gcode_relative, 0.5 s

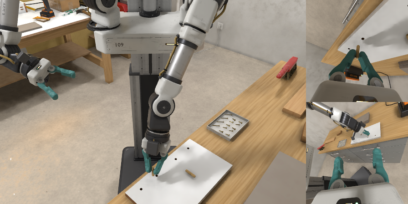R 398 -257 253, 31 87 -38, 85 -44 -31, 72. L 554 3 62, 39 -13 -91, 32 95 0, 6. Camera 1029 -1 652, -80 1 -59, 1 100 -1

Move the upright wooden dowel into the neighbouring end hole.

T1 G91 G1 X0.0 Y-0.2 Z-0.3
T2 G91 G1 X30.5 Y-30.4 Z-7.1 A0.0 B0.0 C0.0 S0.0
